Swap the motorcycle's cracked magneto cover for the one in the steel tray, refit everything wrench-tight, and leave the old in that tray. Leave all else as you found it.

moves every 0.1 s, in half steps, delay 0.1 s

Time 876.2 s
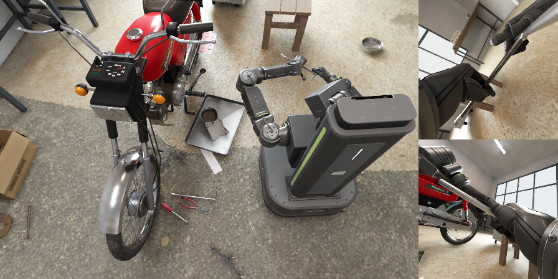C562 R628813518414542529481421559000t557580566i519538554m504542552r490535539l475537542e704822428 L613808529500591542434532432000t509453598i516469599m505461552r492464547l482465543e528762466

R504466501e497468497 L497462497t511472477e496468499
R503468503l500501499e498468499 L496464499e496470499
L497478500i508530468
R503494503
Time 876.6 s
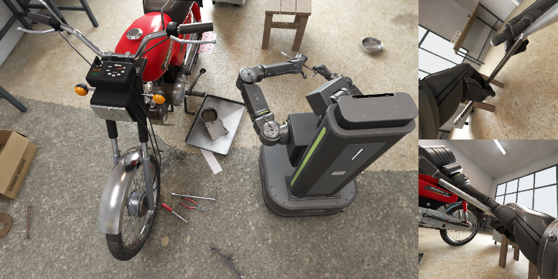C562 R628808518414542529481421559000t557580566i519538554m504541552r490535539l476537542e704818428 L613803529500591543434532432000t509453598i517470599m505461552r492464547l482465543e528758466

hold
Lt511472478
Li508530467
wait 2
B500502505
B499507515
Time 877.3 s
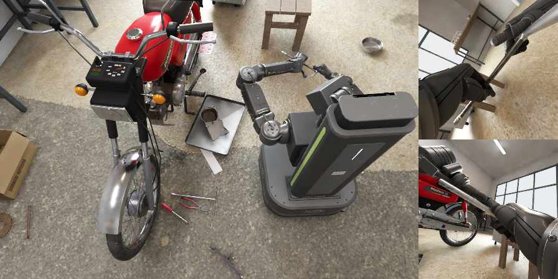C562 R627807518414542529481421559000t557580566i519538554m504541552r490535539l476537542e704817428 L613802529500591542434532432000t509454598i517470599m505461552r492464547l482465543e528757466

B498513530
Lt512472478i509530466 B496520544
B495525556
B494530565
